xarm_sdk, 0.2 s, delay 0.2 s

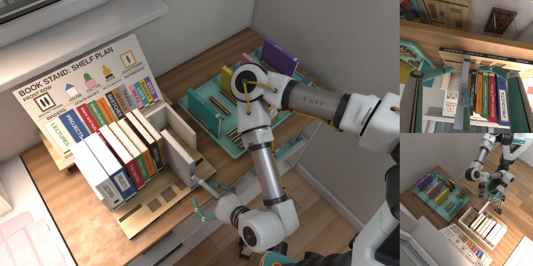R 463 -105 112, 67 -40 -62, 67 68 28, 72, tips 0 -43 199, 37 21 200, -37 22 200. Base. Camera 350 214 1007, 18 -49 -85, -94 -34 0
arm.set_servo_cartesian([463.4, -105.5, 111.9, 155.4, 47.0, 117.1])
arm.set_gripper_position(352)
arm.move_thumb(0.0, -42.6, 199.5)
arm.move_index(36.8, 21.4, 199.6)
arm.move_middle(-36.7, 21.7, 199.7)
base.move(0.0, 0.0, 0.0)

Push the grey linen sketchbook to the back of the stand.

arm.set_servo_cartesian([477.0, -116.1, 81.7, 147.7, 42.7, 106.7])
arm.set_gripper_position(351)
arm.move_thumb(0.0, -43.1, 198.6)
arm.move_index(36.7, 21.0, 199.6)
arm.move_middle(-36.3, 21.6, 199.7)
base.move(0.1, -0.1, 0.0)
